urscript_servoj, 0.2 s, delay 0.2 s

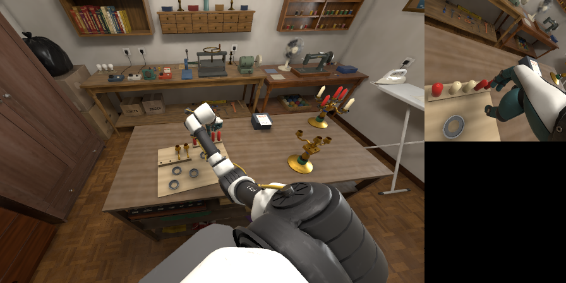R joints 30 14 84 -17 -93 52, 536 -417 150, 0 1 -100, 48 -87 -1, 39, tips 15 20 125, 24 74 126, 6 74 126, -10 40 66, -21 39 60. Torso joints 442. Base. Head -37 46. Camera 56 -55 696, 55 -42 -72, -61 -79 0
servoj([0.5297, 0.2474, 1.4579, -0.3053, -1.6189, 0.9052])
rq_move(151)
set_thumb([0.015, 0.020, 0.125])
set_index([0.024, 0.074, 0.126])
set_middle([0.006, 0.074, 0.126])
set_ring([-0.010, 0.040, 0.066])
set_little([-0.021, 0.039, 0.060])
set_torso([0.442])
set_base([0.000, 0.000, 0.0000])
set_head([-0.6530, 0.8001])

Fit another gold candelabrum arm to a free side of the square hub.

servoj([0.6348, 0.0342, 1.2709, -0.4447, -1.4934, 0.8229])
set_little([-0.021, 0.039, 0.059])
set_head([-0.6515, 0.8001])
